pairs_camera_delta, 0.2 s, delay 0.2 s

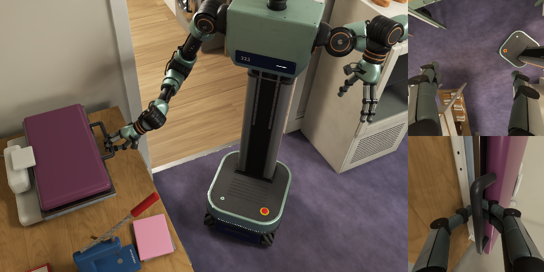R -383 48 1595, -81 51 28, -51 -39 -77, 7, tips 0 -11 145, 12 11 147, -12 14 147. L 459 -96 1204, -15 82 56, -23 -58 78, 126, tips 0 75 145, 12 -74 147, -12 -74 147. Camera 1301, 1 -68 -73

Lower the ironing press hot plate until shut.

R: position x=+1 y=-2 z=-1 rotation rx=+0.0 ry=+0.1 rz=-0.1 grip=+27 thumb thumb_x=+0 thumb_y=-18 thumb_z=+0 index index_x=+0 index_y=+16 index_z=+0 middle middle_x=+0 middle_y=+13 middle_z=-2 | L: position x=-1 y=+1 z=+0
